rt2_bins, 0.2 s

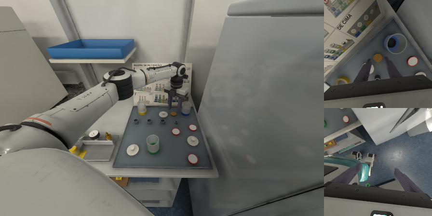R 161 -243 1179, 0 0 -100, 0 -100 0, 128. L 634 254 917, 0 0 -100, -4 -100 0, 50. Base. Head 31 40. Camera 142 44 1371, 65 40 -64, 52 -85 0

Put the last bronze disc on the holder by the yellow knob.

0 128 128 128 128 128 128 0 129 128 118 128 128 128 155 128 128 128 128 128
